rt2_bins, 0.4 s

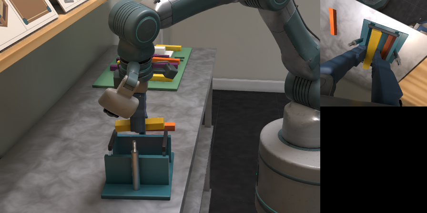R 327 530 133, 11 -18 -98, -38 90 -21, 19. Base. Camera -118 1296 574, 41 -81 -41, -90 -44 -2

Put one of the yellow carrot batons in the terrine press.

0 127 130 125 128 128 128 227 128 128 128
